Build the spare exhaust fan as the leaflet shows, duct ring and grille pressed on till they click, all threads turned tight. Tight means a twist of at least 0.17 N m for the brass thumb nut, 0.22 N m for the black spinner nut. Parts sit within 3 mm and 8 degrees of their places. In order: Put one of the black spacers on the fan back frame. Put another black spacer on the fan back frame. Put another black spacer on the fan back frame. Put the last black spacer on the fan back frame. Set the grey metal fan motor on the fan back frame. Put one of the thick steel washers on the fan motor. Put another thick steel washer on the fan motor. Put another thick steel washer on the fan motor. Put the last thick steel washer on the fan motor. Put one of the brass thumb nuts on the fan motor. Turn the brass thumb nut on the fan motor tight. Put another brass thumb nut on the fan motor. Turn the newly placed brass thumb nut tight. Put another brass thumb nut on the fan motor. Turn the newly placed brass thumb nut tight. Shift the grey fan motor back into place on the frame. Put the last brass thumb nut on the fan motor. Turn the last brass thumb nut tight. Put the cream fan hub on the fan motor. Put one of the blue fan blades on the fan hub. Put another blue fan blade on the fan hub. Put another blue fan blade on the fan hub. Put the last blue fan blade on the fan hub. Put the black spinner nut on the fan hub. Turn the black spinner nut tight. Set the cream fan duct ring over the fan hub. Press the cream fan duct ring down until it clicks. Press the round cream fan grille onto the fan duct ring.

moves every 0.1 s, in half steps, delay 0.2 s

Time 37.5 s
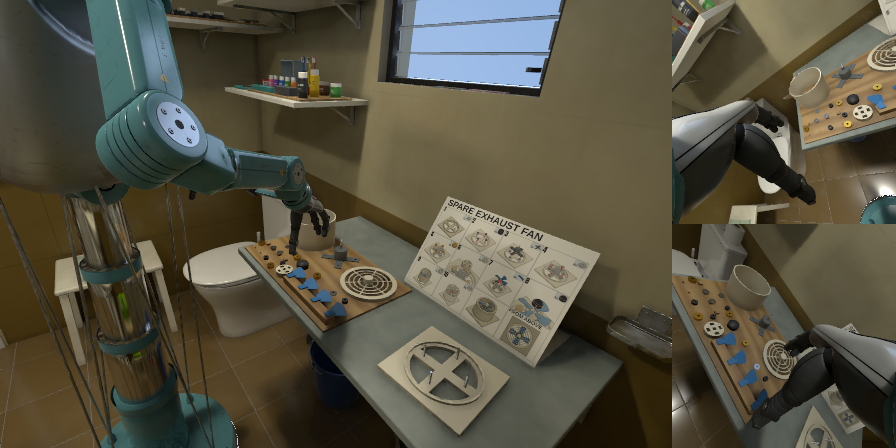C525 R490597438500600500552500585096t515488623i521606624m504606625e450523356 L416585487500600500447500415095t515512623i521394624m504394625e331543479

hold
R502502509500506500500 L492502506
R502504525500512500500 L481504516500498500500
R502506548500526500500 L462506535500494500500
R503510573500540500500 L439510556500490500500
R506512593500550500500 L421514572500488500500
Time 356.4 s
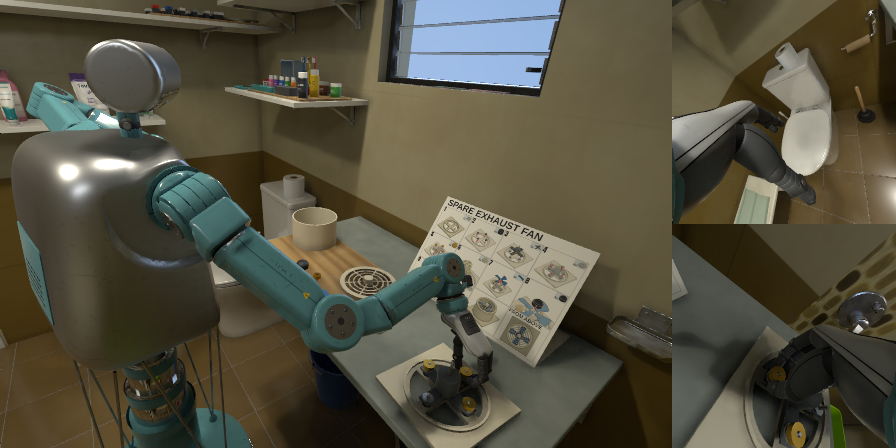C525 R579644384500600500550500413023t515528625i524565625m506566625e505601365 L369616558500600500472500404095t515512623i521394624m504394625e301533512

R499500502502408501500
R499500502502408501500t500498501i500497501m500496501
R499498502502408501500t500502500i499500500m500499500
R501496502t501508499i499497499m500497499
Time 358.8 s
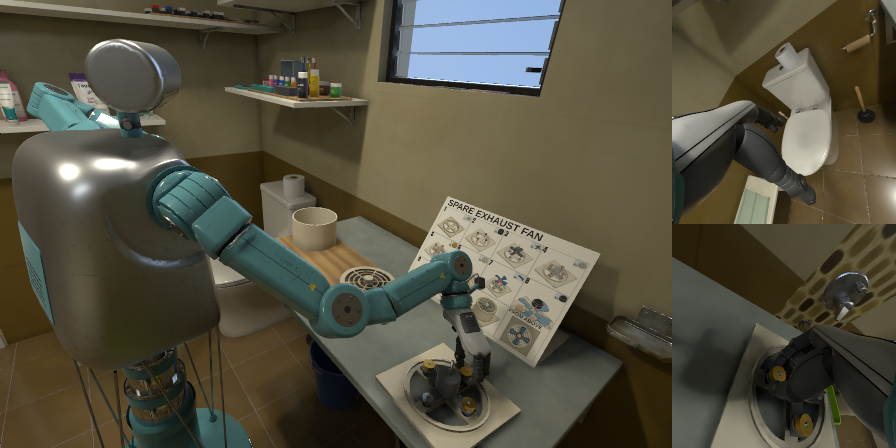C525 R579644384501600499528499404022t514528624i524565625m507564624e507600372 L369616558500600500472500404095t515512623i521394624m504394625e301533512

R500498500502408501500e470470405
R500498500502408499500
R502498501500410500500t501502501i500499501m500499501
R501500502500410500500t501502500i499500500m500501500
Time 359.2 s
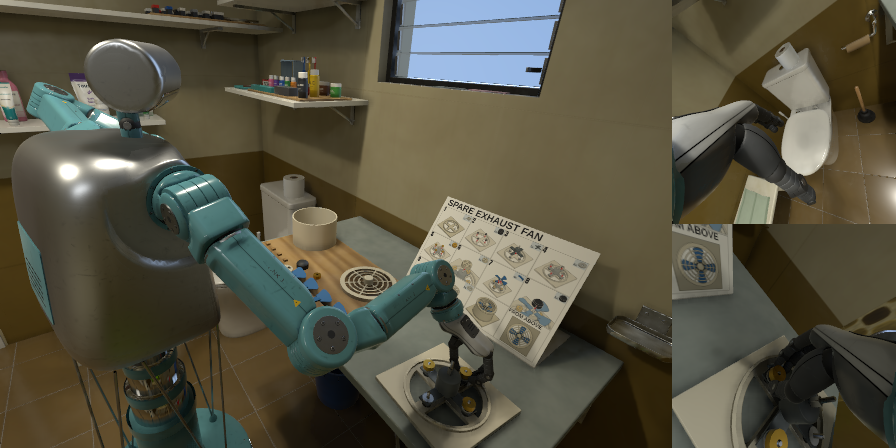C525 R579644384500600500581500441021t514528624i524565625m507564624e501598353 L369616558500600500472500404095t515512623i521394624m504394625e301533512

R501498502502420501500t501506498i499497499m500498499
R500498500502482499500t501511497i499496498m500496498
R501498498502550499500i500495499m500495498
R502500501500584500500t499510497m499495498
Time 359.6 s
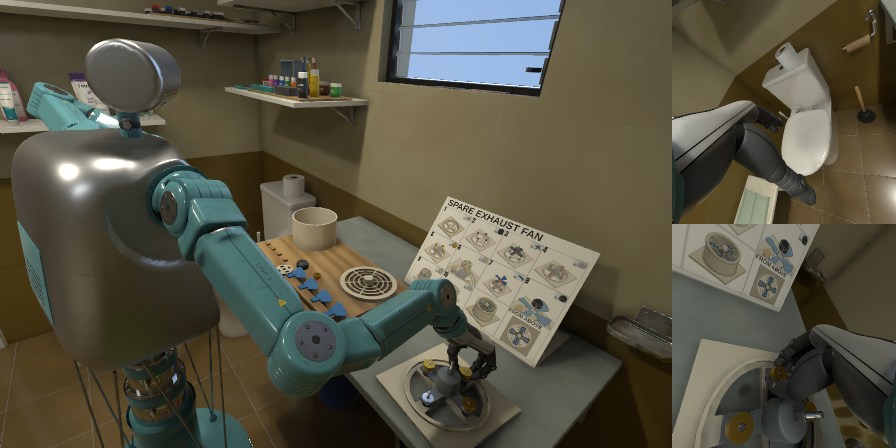C525 R579644384500600499600500500020t516530624i523564625m507565625e496590340 L369616558500600500472500404095t515512623i521394624m504394625e301533512

R502498501500590500500t500510497i500495499m499494498
R501498498500590500500
R501500498498590499500t501511497i499496499
R501498498498590499500
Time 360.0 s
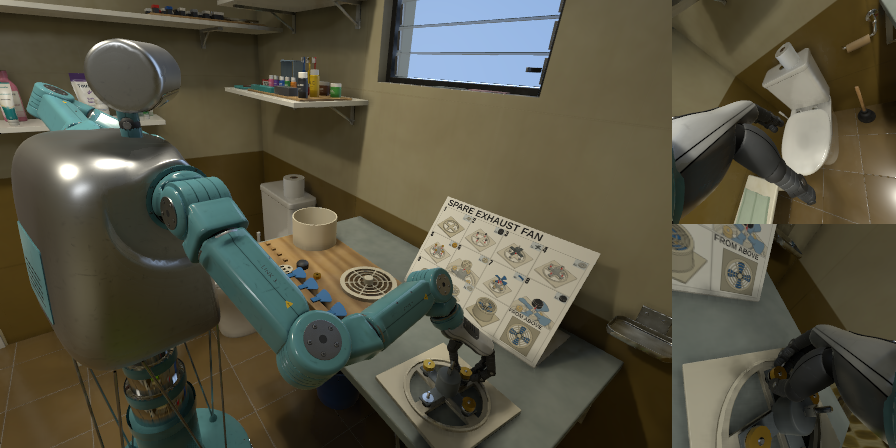C525 R579644384500600500589500454017t515531624i524562625m506564624e499596349 L369617558500600500472500404095t515512623i521394624m504394625e301533512

R498498499498590499500t500509498i499497499m500496499e535506592
R498500499500590500500t500503500i500499500m500499500
R498498499499578502500t500499500i500501500m500501500
R498498499499516502500t500499500
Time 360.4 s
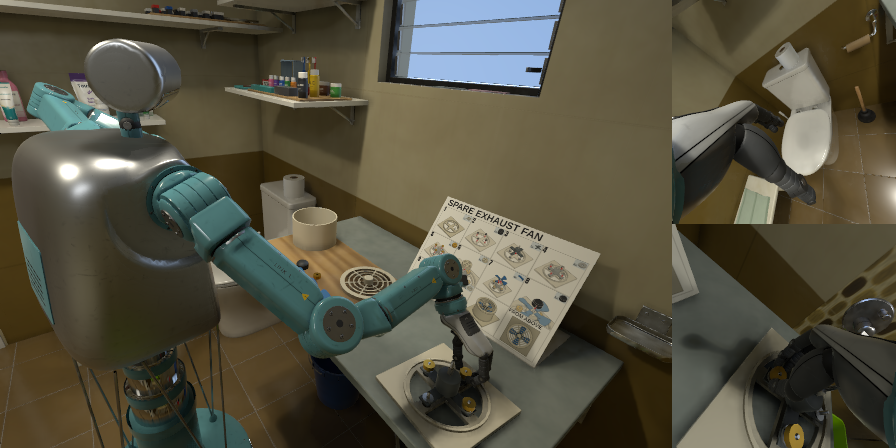C525 R579644384501600500542500409017t515531624i524562625m506563624e506601367 L369617558500600500472500404095t515512623i521394624m504394625e301533512

R498500499498450499500i500502500m500502500
R499502498501416498500t500499500
R500500500500410500500m500500499e467494398
R502500501500408500500m500499500
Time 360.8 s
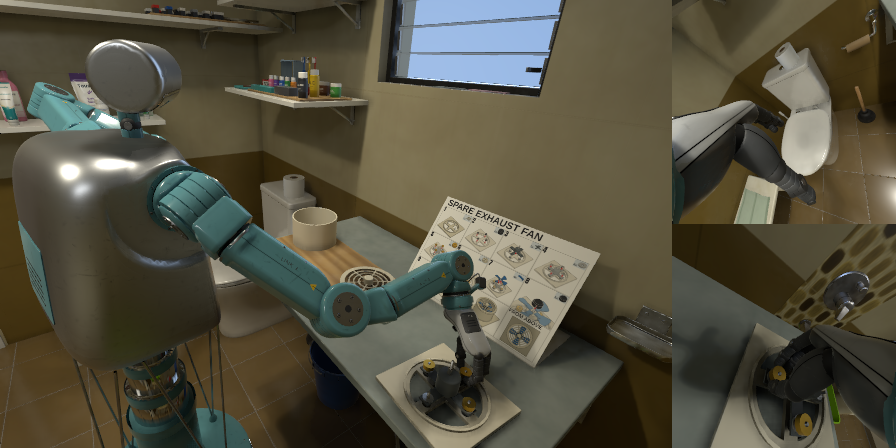C525 R579644384500600500528500404021t515528624i524564625m506565625e508600372 L369617558500600500471500404095t515512623i521394624m504394625e301533512

R499500502500408500500t500500499
R499500502502408501500
R499498502502408501500t500499500i500498500m500499501
R501498502502406501500t500501500i499500500m500501500
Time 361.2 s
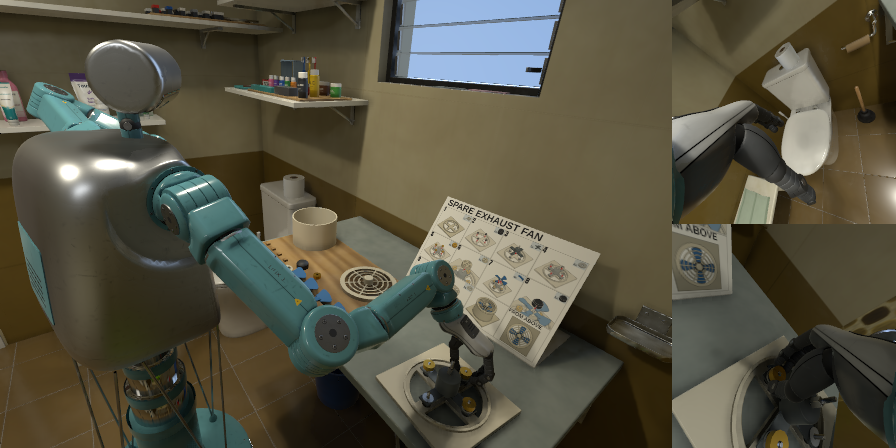C525 R579644384501600499580499440022t515528624i524565625m506565624e501597352 L369617558500600500472500404095t515512623i521394624m504394625e301533512

R501498502502418501500t500506499i499498499m500499499
R500498500502482499500t501511498i499495499m500496499
R500498500501548498500t501511497m500495498
R499498502500582500500t500508498i500495499m500497499
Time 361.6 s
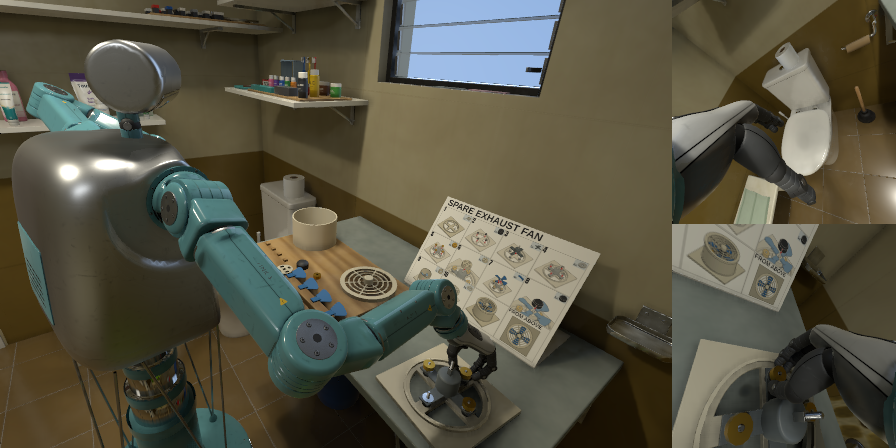C525 R579644384500600500600500500021t515529624i523565625m506565625e497589339 L369616558500600500472500404095t515512623i521394624m504394625e301533512

R502500501500590500500t501507499
R500500500500592500500t502508498i499494498m500497499
R500498500500592500500t502510498m500496499
R500500500498590499500t502511497
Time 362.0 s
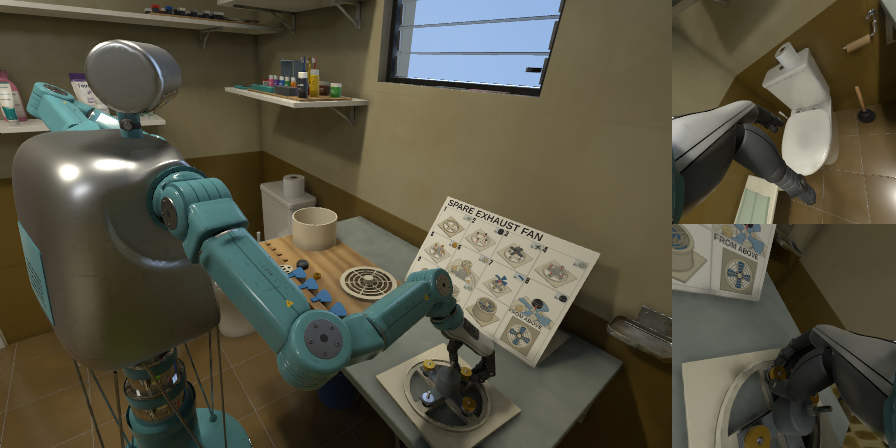C525 R579644384500600500589500454018t514531624i524563625m506563624e500595348 L369616558500600500472500404095t515512623i521394624m504394625e301533512

R500498500498590499500t502508498i499496499m500498499
R500498500498590499500t501503499i500499500m500499500
R500500500500576500500t500499500i500501500m500501500
R500500500500516500500t500499500i500502500m500502500e508490515
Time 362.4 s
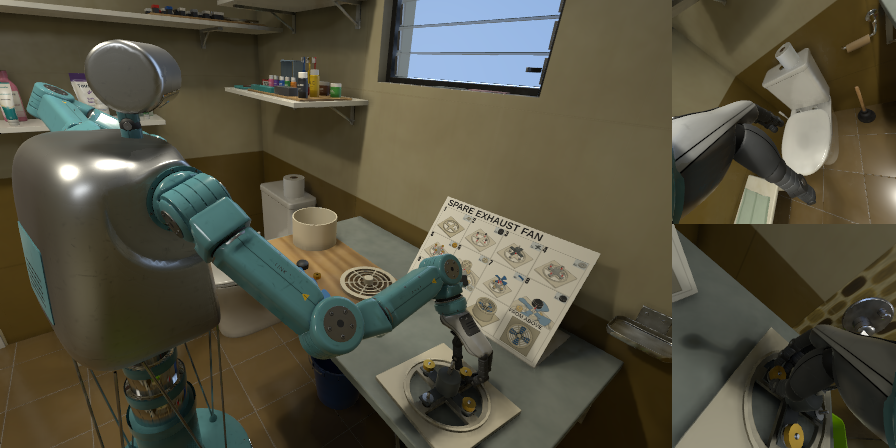C525 R579644384500600500542500409017t514531624i524563625m506562624e506601367 L369616558500600500472500404095t515512623i521394624m504394625e301533512

R500500500500450500500t500499500i500502500m500502500
R499500498498416499500
R498500499500408500500
R499500502500408500500
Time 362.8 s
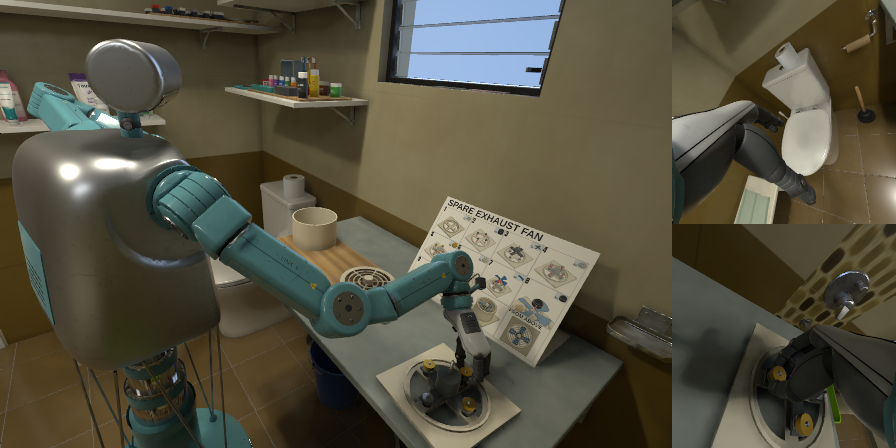C525 R579644384501600500528500404021t514529624i524565625m506564624e508599372 L369616558500600500472500404095t515512623i521394624m504394625e301533512

R500500500500408500500
R500500500502408501500e474456412
R499498502502408501500t501502500i500498500m500499501
R501498504502408501500i500499500m500500501
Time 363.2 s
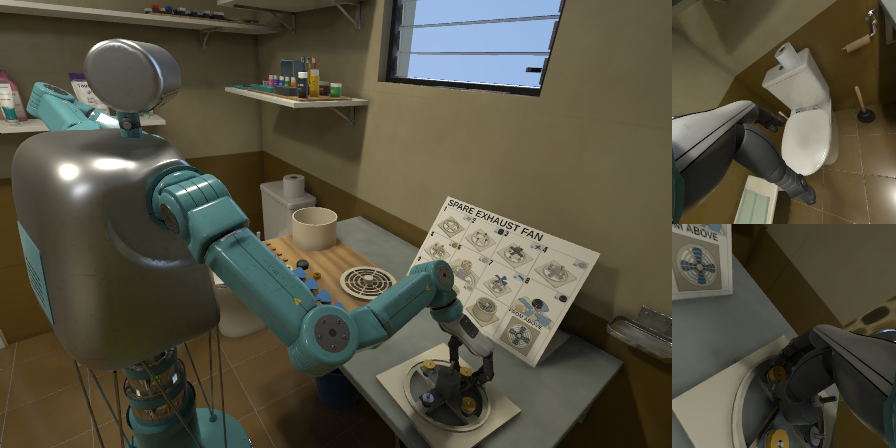C525 R579644384501600499580499440022t514528624i524566625m506565625e501597352 L369617558500600500472500404095t515512623i521394624m504394625e301533512

R501498502500420500500t501507499i499497500m500498500
R502498501500480500500t501511497i499496499m500496498
R500498500502546501500t501512497i499495499m500495498
R501498502502582499500t501513497i499494498m500495498
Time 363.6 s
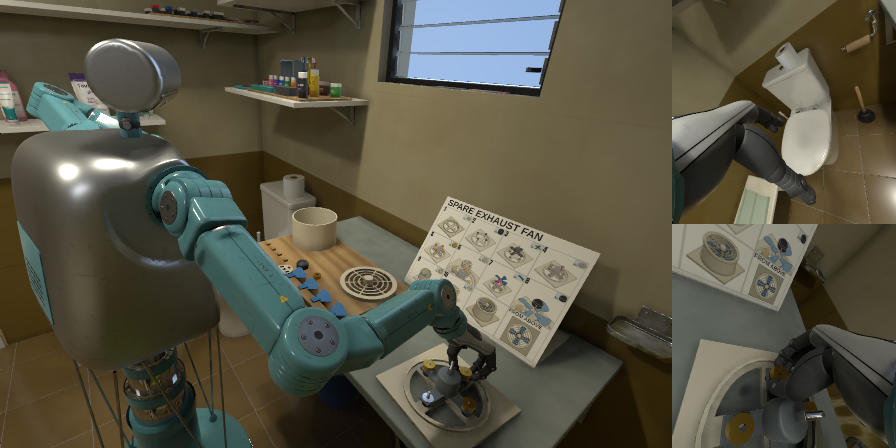C525 R579645384500600500600500499020t515529624i524565625m506564625e497588339 L369616558500600500472500404095t515512623i521394624m504394625e301533512

R502498501501590498500
R502498501498590499500
R502498501498590499500
R500498500500592500500
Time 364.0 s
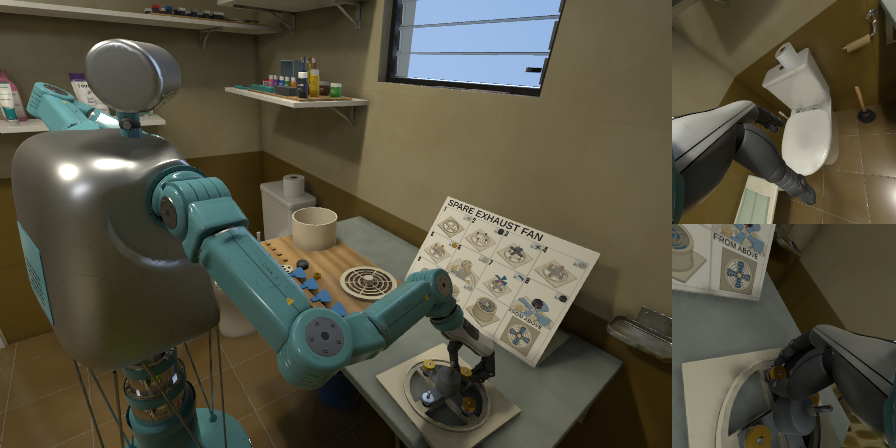C525 R579645384500600501589500454017t514531624i523563625m506563625e500594347 L369616558500600500472500404095t515512623i521394624m504394625e301533512

R500498500500592500500t502510497i500496499m500497499
R500498500498590499500t501503500i500499500m500499500
R500498500498584499500t500499500i500501500m500501500
R498498499498552499500t500499500i500501500m500501500
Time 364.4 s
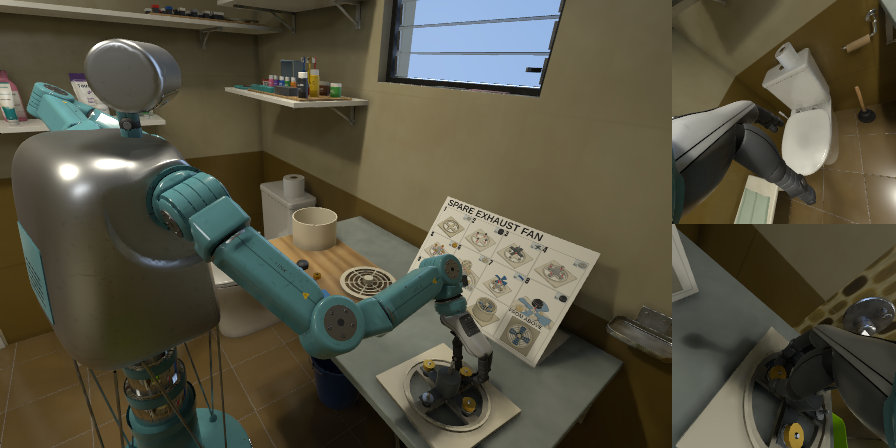C525 R579644384500600501542501409017t514531624i523563625m507563625e506600367 L369616558500600500472500404095t515512623i521394624m504394625e301533512

R498500499498520501500t500499500i500502500m500502500
Rt500499500i500502500m500502500
R500500500500500500500
Ri499500500
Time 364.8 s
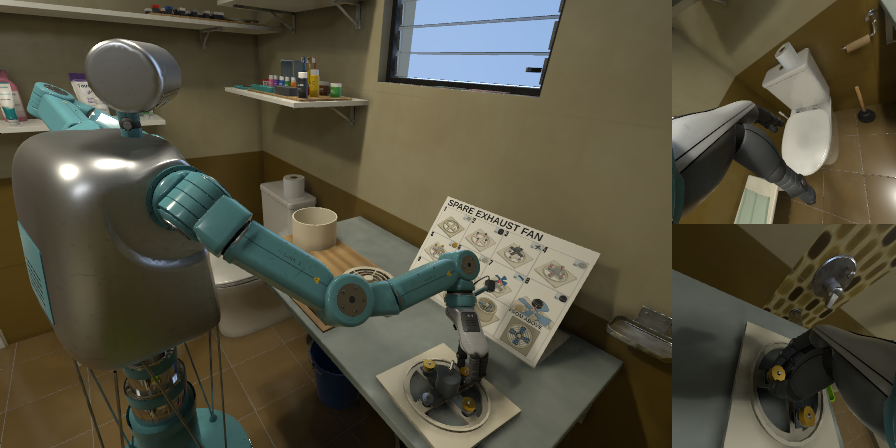C525 R578644384500600500503500400021t514528625i524565625m507564625e511597380 L369616558500600500472500404095t515512623i521394624m504394625e301533512

Ri500499500
R500502500500480500500
R502502499500444500500e480514435
R502500499500420500500t501499500i500501500
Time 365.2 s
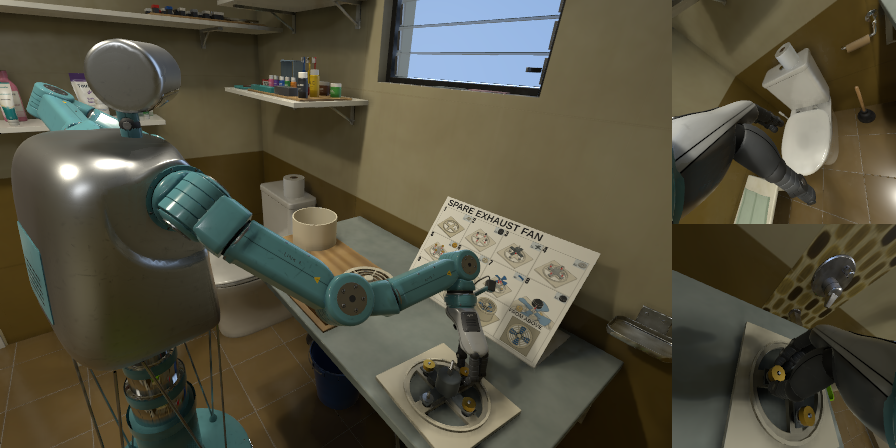C525 R579644384500600500504500400023t514528625i523565625m507566625e511597380 L369616558500600500472500404095t515512623i521394624m504394625e301533512

R500500500500410500500
R499500502502408501500
R500500500502410501500m500501500
R500498500502410501500i500501500e473458408
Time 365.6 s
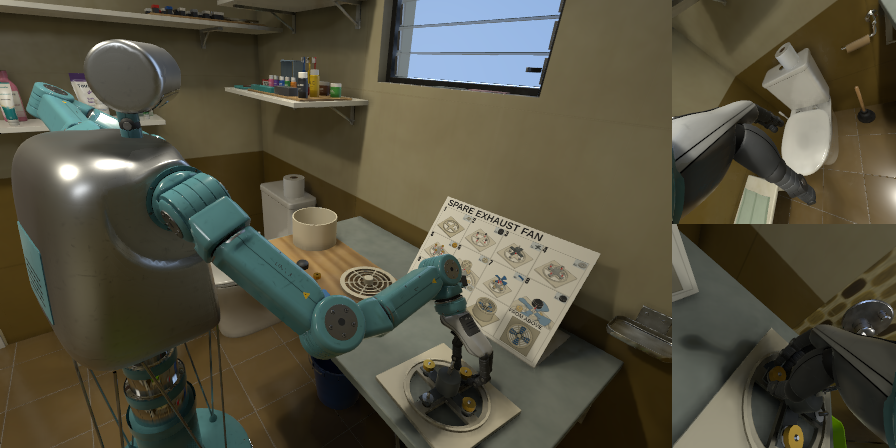C525 R579645384500600499558499418024t515527625i524566625m507566625e506599364 L369616558500600500472500404095t515512623i521394624m504394625e301533512

R500498500502410501500
R499498502502410501500t500504499i500496500m500496500
R502498501502410501500t501505499i500499500m500498500
R502498501501448498500t500503500i500499500
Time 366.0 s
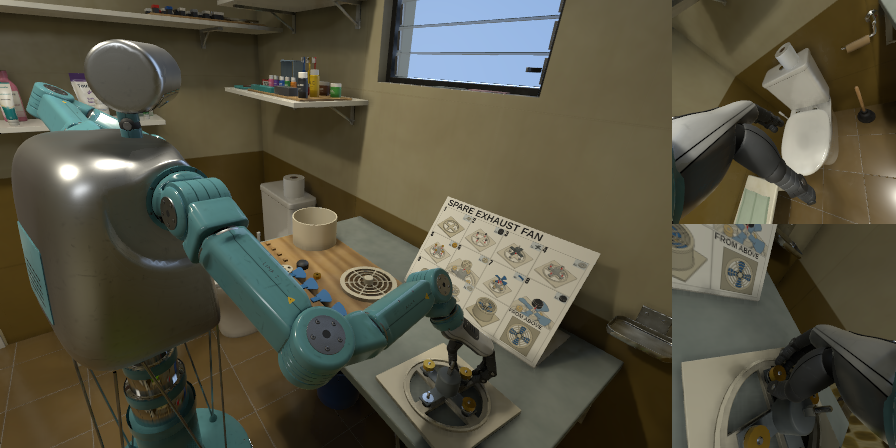C525 R579645384500600500595500470025t515527625i524567625m507567625e500592345 L369616558500600500472500404095t515512623i521394624m504394625e301533512

R502498501501518498500t500502500i500499500m500499500
R500500500502570501500t500506498i500497499m500497499
R502500501502590501500t501509497i500496499m499496498
R501500498500592500500t501509497i499496499m499495498
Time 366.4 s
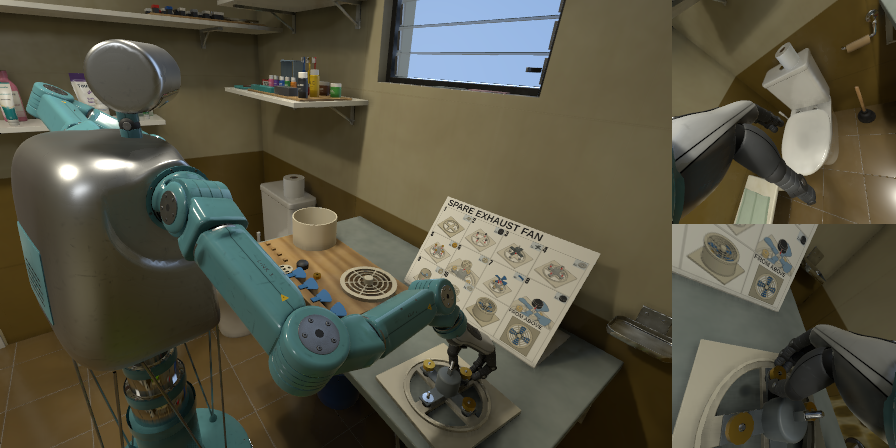C525 R579644384500600500599500486020t515530624i524565625m507565625e498588339 L369616558500600500472500404095t515512623i521394624m504394625e301533512

R500500500498592499500t502510497i499496499m500495498
R500500500498590499500
R500498500498590499500t502511497i499495499
R501500498498590499500t501505499i500497500m500498500
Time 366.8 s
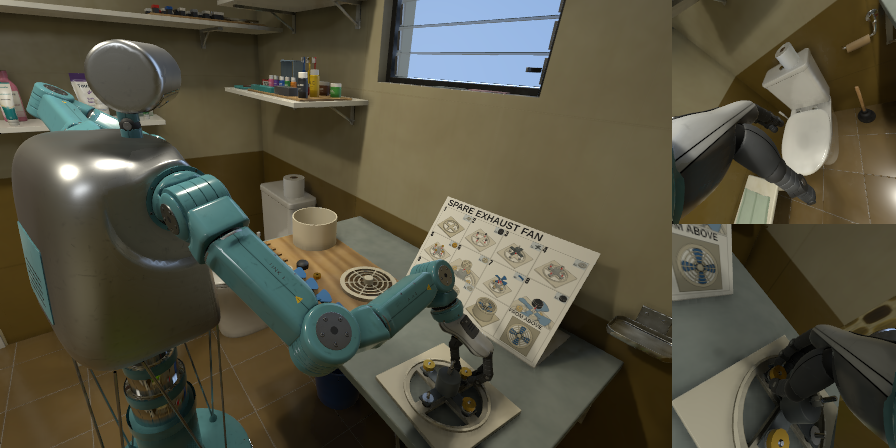C525 R579644384500600500569500428017t515531623i524564625m506563624e503597354 L369616558500600500472500404095t515512623i521394624m504394625e301533512

R501500498500590500500t499500500i500501500m499500500
R500500500500550500500t500499500m500501500
R500500500498480499500i500502500m500502500e494498476
R499500498498428499500
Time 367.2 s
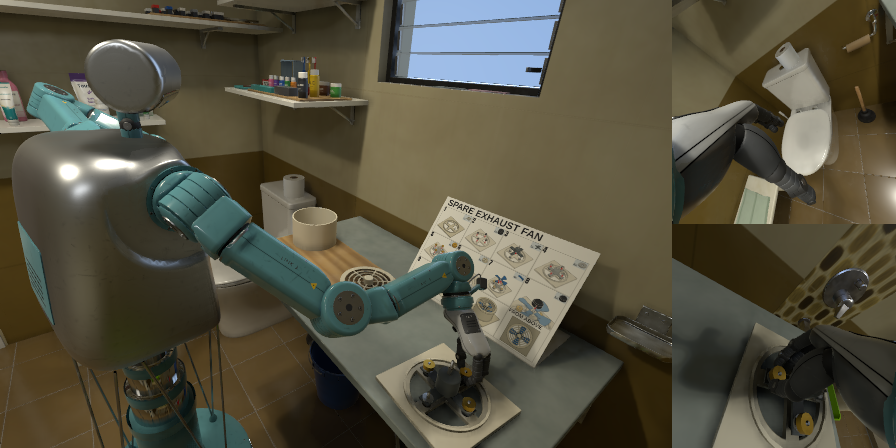C525 R579644384500600501513501401019t514530624i524564625m506564625e509599375 L369617558500600500472500404095t515512623i521394624m504394625e301533512

R498500499500410500500
R500500500499408502500
R500500500499408502500
R500500500502408501500
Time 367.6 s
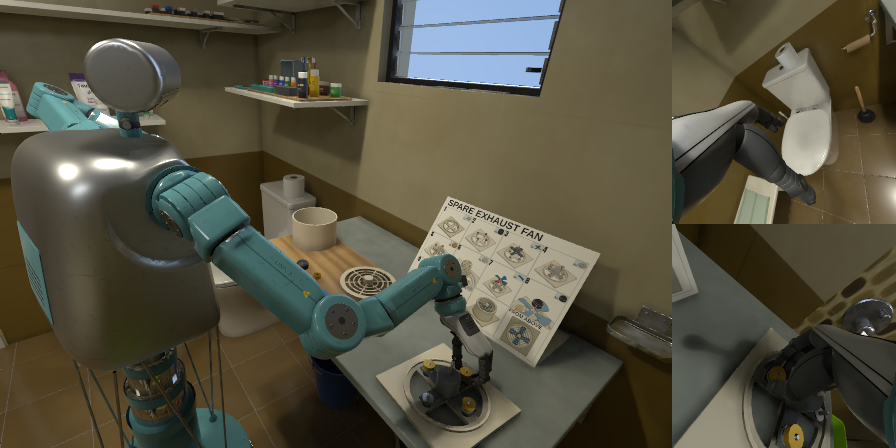C525 R579644384501600500557499418022t516528624i524565625m506565625e506599364 L369616558500600500472500404095t515512623i521394624m504394625e301533512

R499500502502408501500t499502499
R499498502502406501500t499500500m500501500
R499498502502406501500t500504500i499498500m500499500
R501496502501446498500t500509498i499496499m500497499e494466469
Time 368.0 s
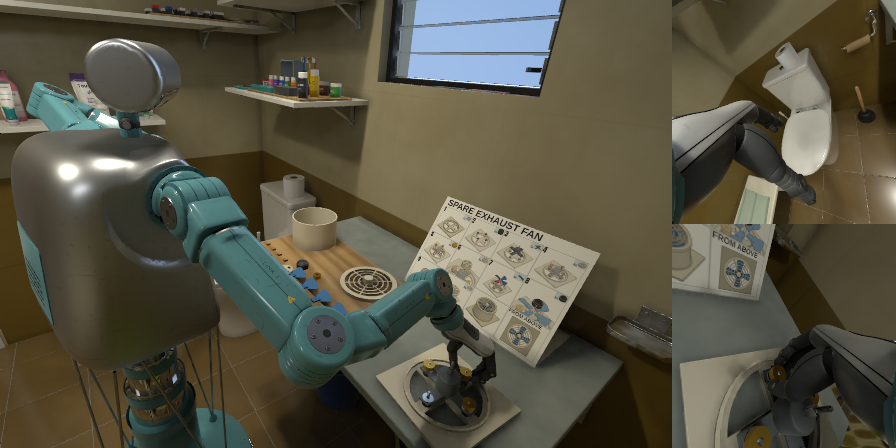C525 R579645384500600500595500469021t516529624i524565625m506565625e500592346 L369616558500600500472500404095t515512623i521394624m504394625e301533512

R501498502501516498500t501513497i499494499m500494499
R499500502502568501500
R501498502502588501500i499494499m500496499
R502498501500592500500t502512497i499493498m500495498
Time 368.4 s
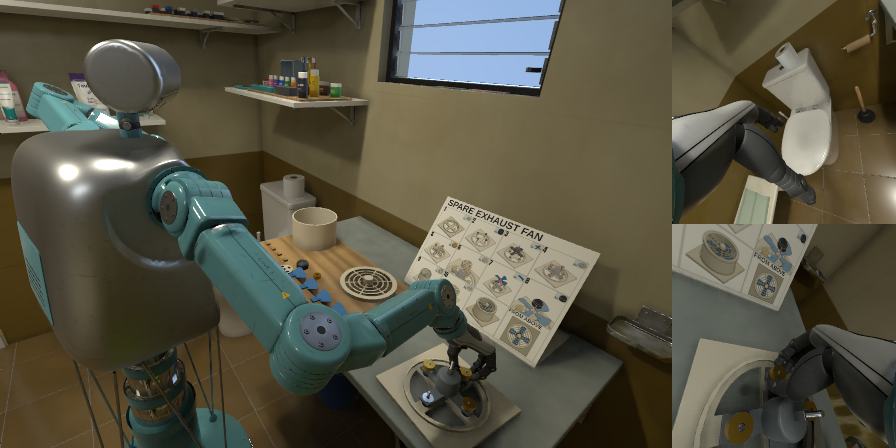C525 R579645384500600500599500486017t514531624i524564625m506563624e498586339 L369616558500600500472500404095t515512623i521394624m504394625e301533512

R502498501498592499500i499494498m500496498
R499498502498592499500
R499498502498590499500
R500498500500590500500t502507498i500497499m500498499
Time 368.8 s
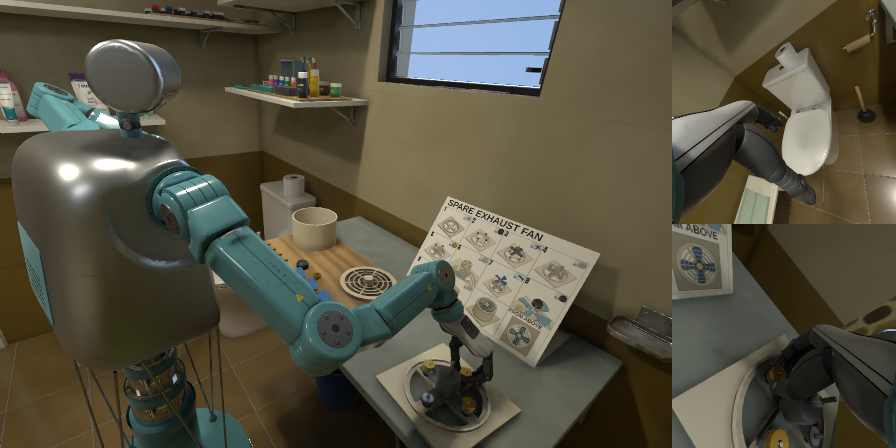C525 R579645384500600500569500428017t514530624i523563625m507562624e503596353 L369616558500600500472500404095t515512623i521394624m504394625e301533512

R500498500500590500500t500499500i500499500m500499500
R500498500498550499500t500499500i500501500m500501500
R500500500498480499500t500499500i500502500m500502500
R500500500498430499500t501498500i500502500m500502500e474506421
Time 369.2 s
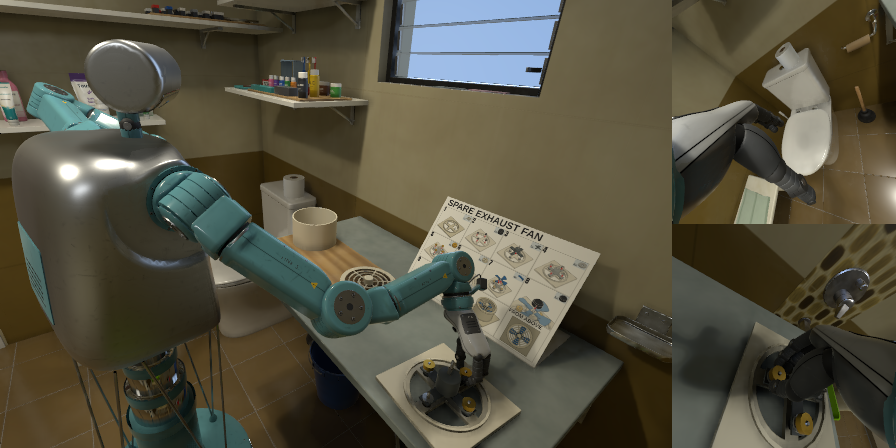C525 R579644384500600501514501401019t514529624i524563625m507563625e509598374 L369616558500600500472500404095t515512623i521394624m504394625e301533512

R500500500500412500500i500502500m500502500
R499500502500408500500m500501500
R499500502502408501500
R500500500502408501500
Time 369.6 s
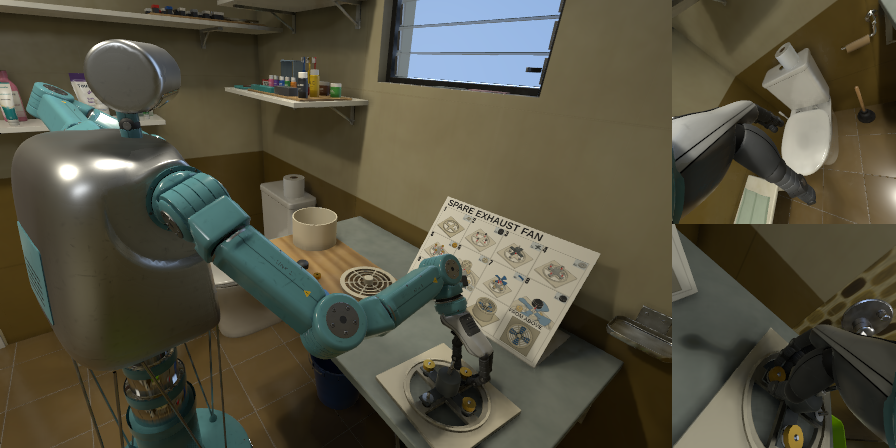C525 R579644384500600499557499418023t514527624i524566625m507565625e506598364 L369616558500600500472500404095t515512623i521394624m504394625e301533512

R500500500502408501500e475446417
R499500502502408501500t501502500i500499500m500500501
R499498504502408501500t501505499i500498500m500499500
R499498502500448500500t501502500m500499500
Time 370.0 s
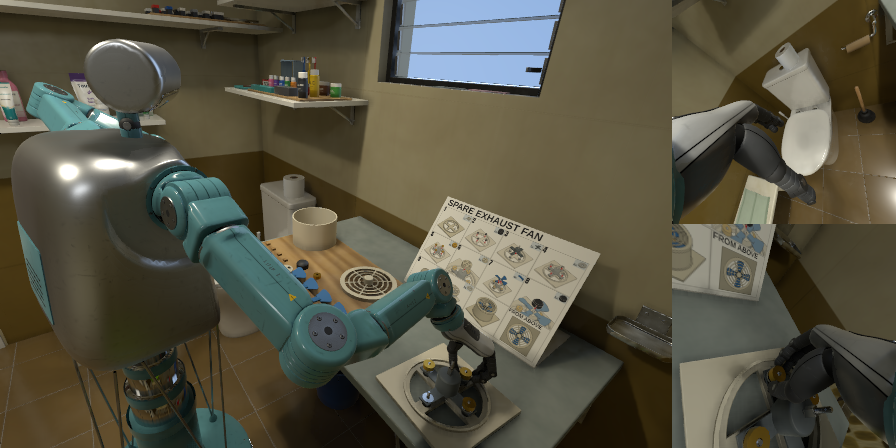C525 R579645384500600500595500470024t514527624i524566625m507565624e500591345 L369616558500600500471500404095t515512623i521394624m504394625e301533512

R500498500501518498500t500502500
R501500502502568501500t500506498i500498499m500497499
R499500502502588501500t501511497i499496498m500495498
R500500500500590500500t502512497i499495499m499494498
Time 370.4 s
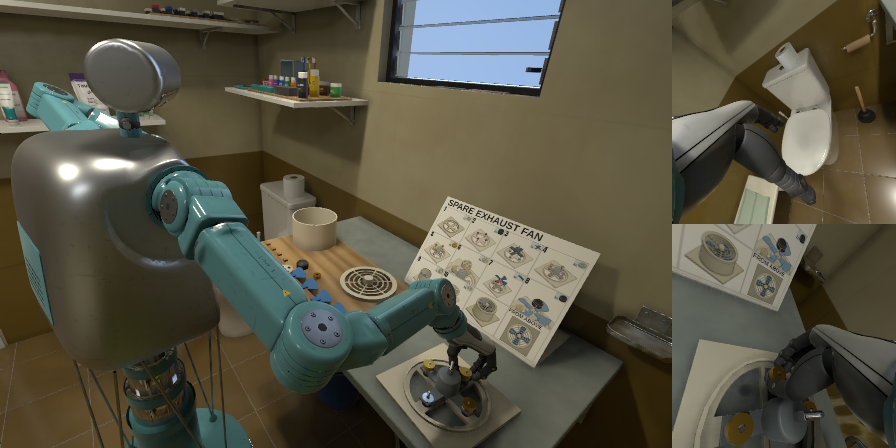C525 R579644384500600500599500485020t515529624i524564625m507565625e498585339 L369616558500600500472500404095t515512623i521394624m504394625e301533512

R500500500498590499500
R500498500498590499500
R500500500498590499500t501511497i499495499m500495499
R500500500500590500500t501506498i500497499m500498499
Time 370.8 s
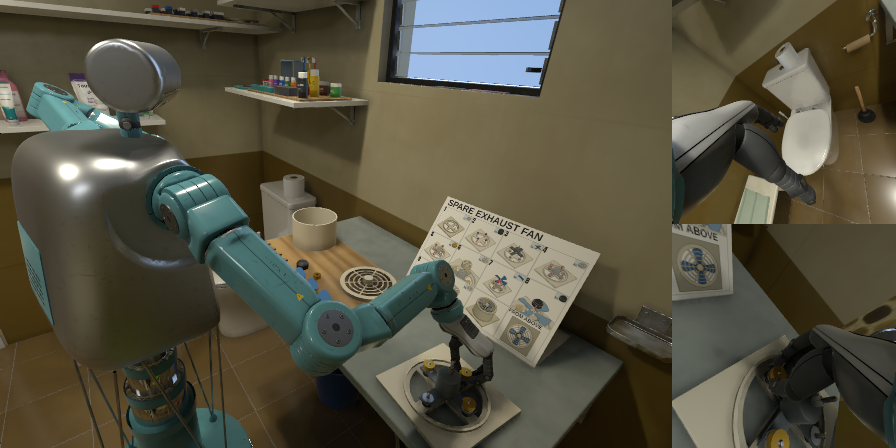C525 R579644384500600500569500428017t515531624i524563625m506563624e503595353 L369616558500600500472500404095t515512623i521394624m504394625e301533512

R500500500500590500500t500500499i500501500m500501500
R498500499499570502500t500499500
R498500499498534501500t500499500i500502500m500502500
Ri500501500
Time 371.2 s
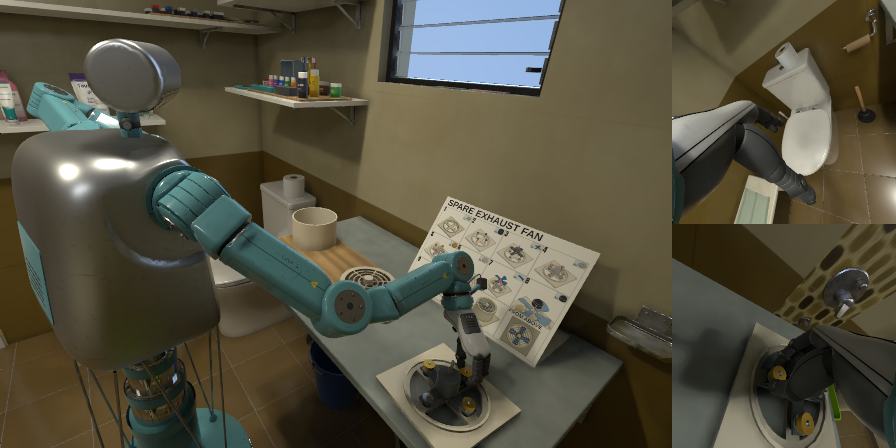C525 R579644384500600501512501401019t515530624i524564625m506564625e509598374 L369616558500600500472500404095t515512623i521394624m504394625e301533512

R500500500i500501500
Rt501500500
R500500500500494500500
R500500500500464500500
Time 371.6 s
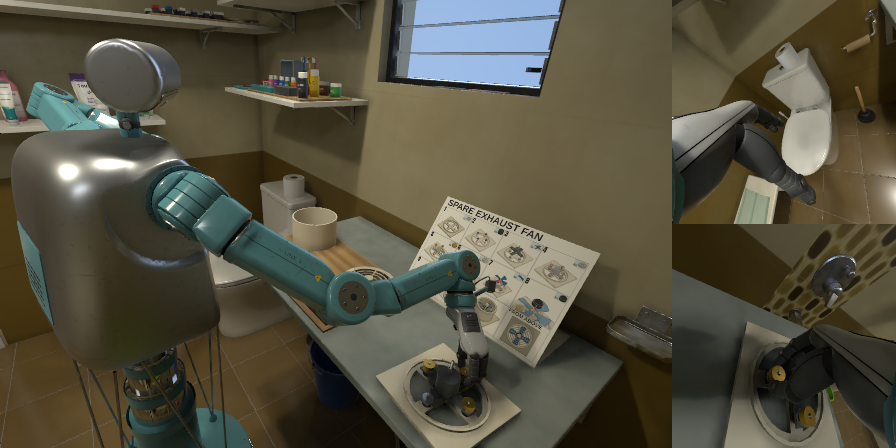C525 R579644384500600500503500400022t515529624i524565625m506565624e511597379 L369616558500600500472500404095t515512623i521394624m504394625e301533512

R501500498500430500500e475510415
R501500498500412500500
R500500500502410501500t500499500m500501500
R500500500502410501500t499500500
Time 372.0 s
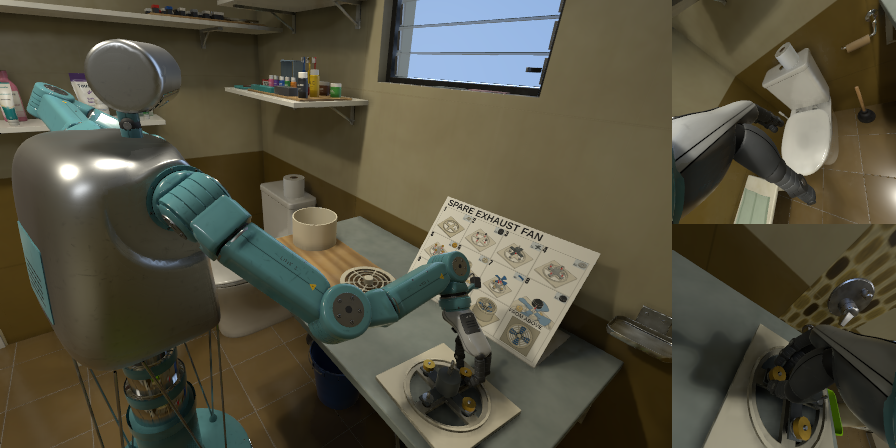C525 R579644384500600499536499407022t516528624i524566625m506565624e509598371 L369617558500600500472500404095t515512623i521394624m504394625e301533512

R500500500502410501500t499500500
R500498500502410501500
R500498500502408501500t500502500i500498500m501499501
R501498502500408500500t500504500i500497500m501497501
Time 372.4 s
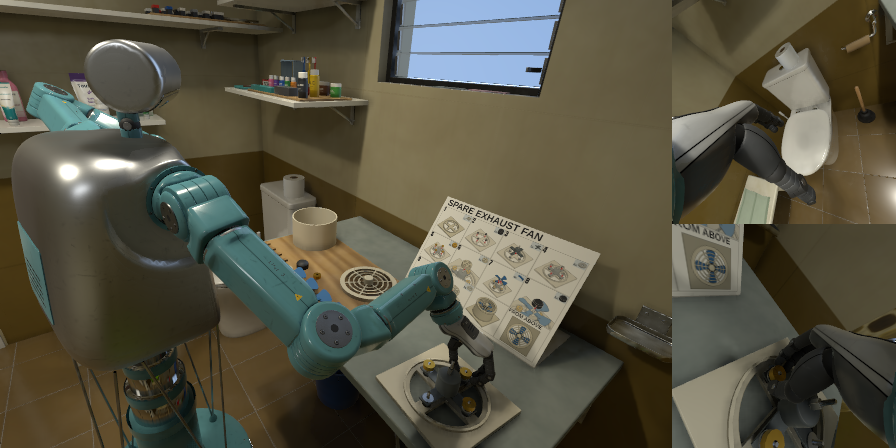C525 R579645384500600500585500448023t515528624i524566625m506566625e503594351 L369616558500600500472500404095t515512623i521394624m504394625e301533512

R501498502502422499500t500501500i500499500m500501500e489452458
R502498501502482499500t500504499i499498499m500499499
R501498498502548501500t501509497i499496498m500497498
R502500501500584500500i499495499
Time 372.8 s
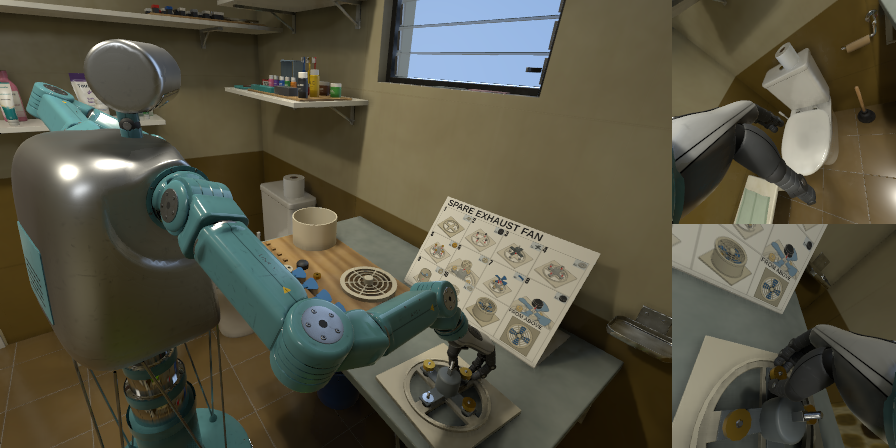C525 R579645384500600500600500502021t515529624i524565625m506565625e499583338 L369616558500600500472500404095t515512623i521394624m504394625e301533512

R502500501500592500500t501507498i500496499
R502498499501592498500t502508498
R501498498498592499500t502509498i499496499m499497499
R500498500498592499500t503510497i499496499
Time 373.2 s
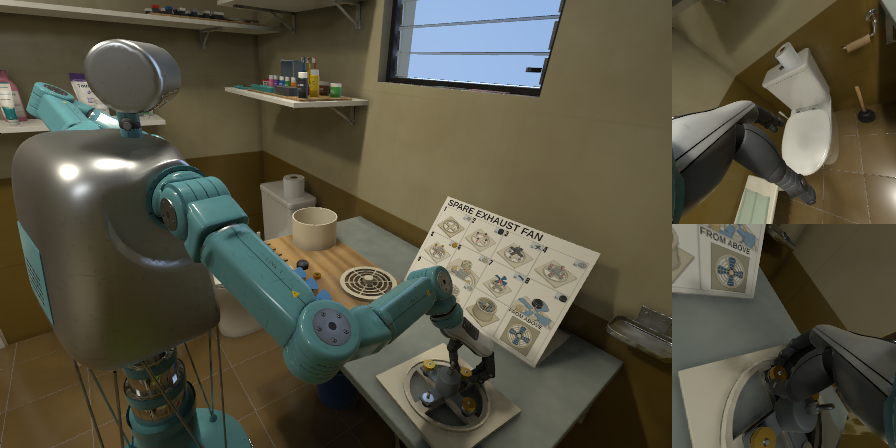C525 R579645384500600501585500447018t514531623i524563625m507564624e502590346 L369616558500600500472500404095t515512623i521394624m504394625e301533512

R502498501498590499500t502508498i499497499m500498499
R500500500498590499500t501503500i500499500m501500500
R501500498498586499500t501499500i500501500m501501500
R500498500500554500500t502499500i500502500m500501500
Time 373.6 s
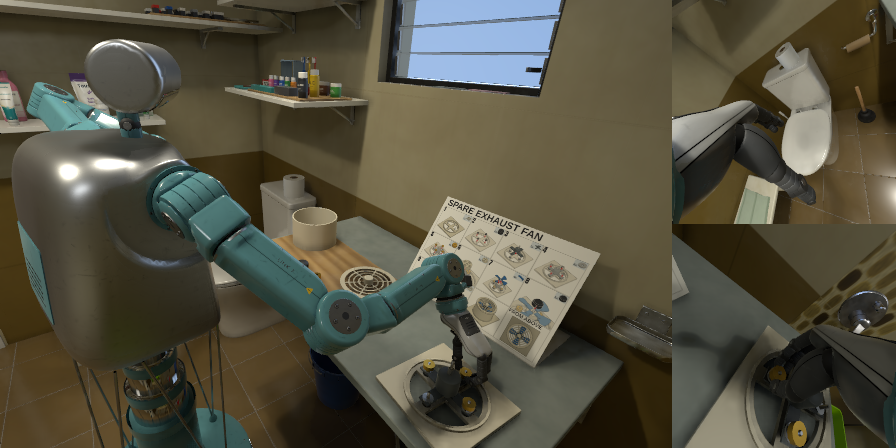C525 R579645384500600500535500406018t513530623i524563625m506563624e507598365 L369616558500600500472500404095t515512623i521394624m504394625e301533512

R498500499499520502500m500501500
R498500499
hold
hold
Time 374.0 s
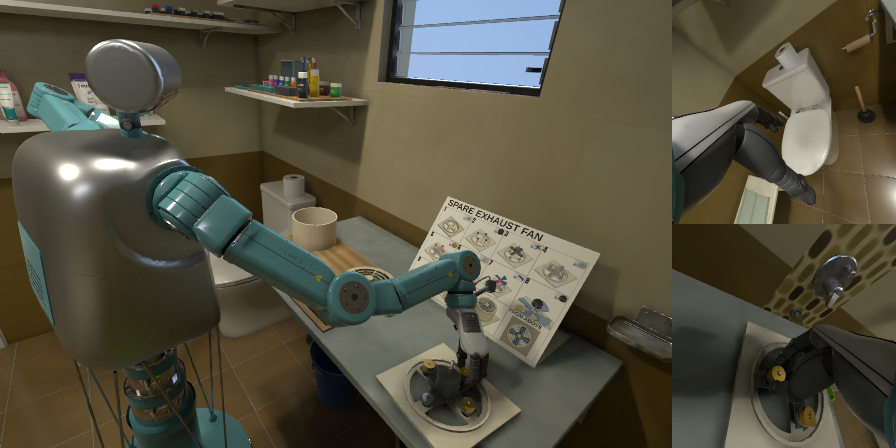C525 R579644384500600500503500400021t514528624i524565625m507565624e511596379 L369616558500600500472500404095t515512623i521394624m504394625e301533512

R502500501500464500500
R500500500500428500500e473512414
R498502499500410500500
R500502500500408500500
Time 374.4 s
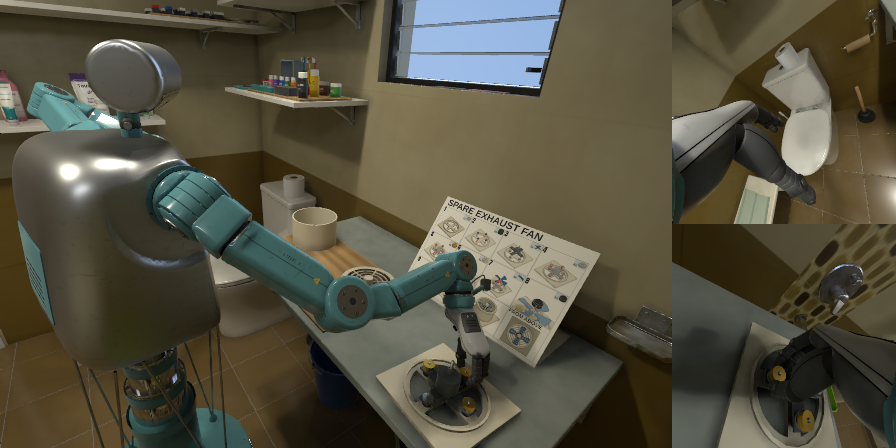C525 R579644384500600500520500402022t514529624i524565625m507565624e510597376 L369617558500600500472500404095t515512623i521394624m504394625e301533512

R502500501502410501500
R500498500502410501500
R500498500502410501500e476444413
R500498500502408501500t501501501i500499501m500499501
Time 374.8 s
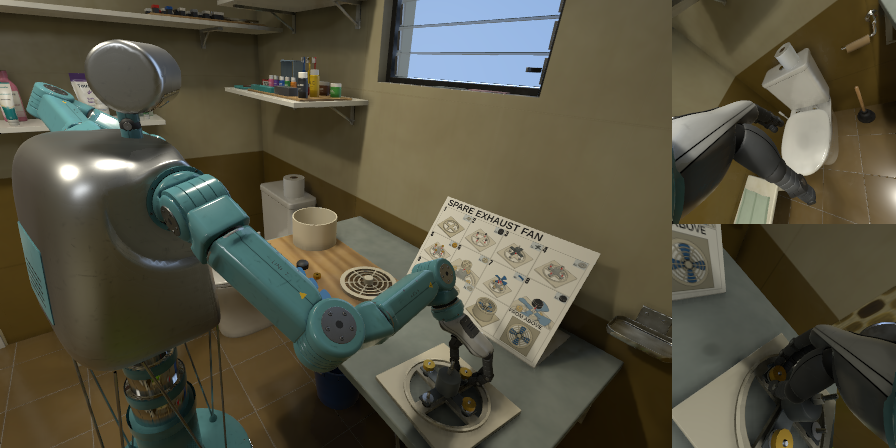C525 R579645384500600499575500434022t514528624i524565625m507565624e504595355 L369616558500600500472500404095t515512623i521394624m504394625e301533512

R501498502502408501500t501499501i500497501m500497501
R501498502502416499500i500496501
R502500501502446499500t500502500i500498500m499500500
Rt501512497i499494498m499496498
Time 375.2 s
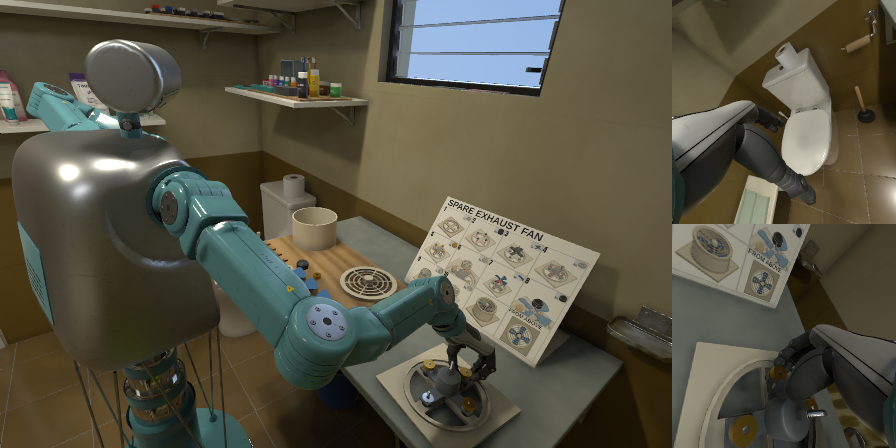C525 R579645384500600499600500494021t515528625i524565626m507564625e500584340 L369616558500600500472500404095t515512623i521394624m504394625e301533512

R500502500t501522493i498490496m499491496
Rt502523491i498489495m500489495
Rt501518494i499492497m500492497
hold
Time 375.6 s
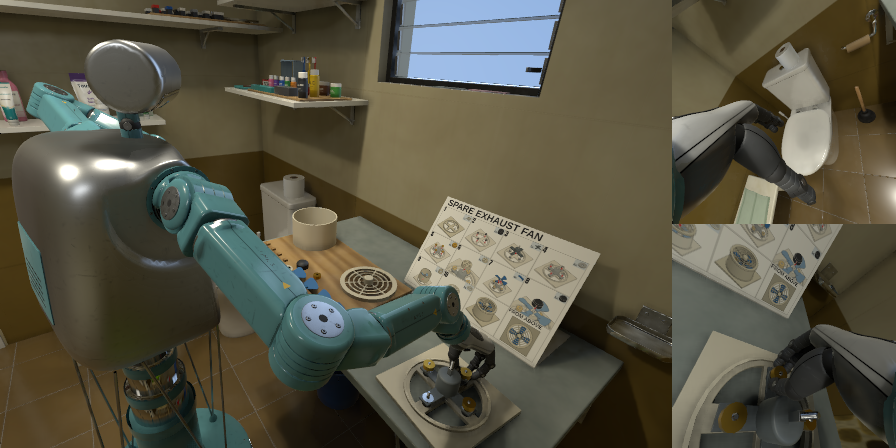C525 R579645384500600500599500510015t516532624i524562625m506563625e499581337 L369616558500600500472500404095t515512623i521394624m504394625e301533512

Rm500492497
R502500501500512500500
R502504501500536500500
R502504501500554500500t502519493i498492497m500491496
R502504499500560500500t503522492i498491497m500490496
R502504499500548500500t505524490i498490496m499488495
